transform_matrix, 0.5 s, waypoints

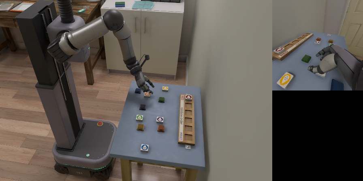R 490 -79 52, 73 0 -69, 0 -100 0, 25, tips 12 13 105, 12 65 105, 5 36 62, -9 34 56. Base. Camera 581 -1036 851, -14 75 -64, 98 17 -1
matrix: 0.686 0.005 0.728 0.490 0.004 -1.000 0.002 -0.079 0.728 0.001 -0.686 0.052; gripper: 0.025; thumb: 0.012 0.013 0.105; index: 0.012 0.065 0.105; middle: 0.005 0.036 0.062; ring: -0.009 0.034 0.056
base: 0.000 0.000 0.000

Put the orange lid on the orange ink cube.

matrix: 0.696 0.005 0.718 0.461 0.005 -1.000 0.002 -0.078 0.718 0.002 -0.696 0.028
